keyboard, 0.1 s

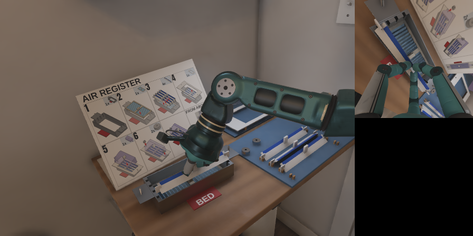R -10 427 507, -24 87 43, 53 -25 81, 8, tips 0 -16 152, 5 3 151, -13 8 152. Base. Camera 525, -6 49 87, 99 12 0

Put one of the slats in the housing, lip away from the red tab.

> f4 j1 x8
